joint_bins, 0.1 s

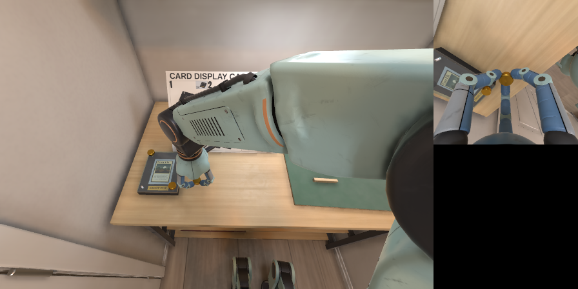R joints -46 10 110 -10 53 -142, 294 298 82, 0 -1 -100, -97 -24 0, 20, tips 0 -17 146, 16 9 146, -16 9 146. Torso joints 167. Base. Camera 55 216 571, 62 5 -79, 8 -100 0

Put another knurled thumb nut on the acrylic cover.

120 138 114 127 133 116 9 128 128 128 128 128 128 128 128 128 128 128 128 128
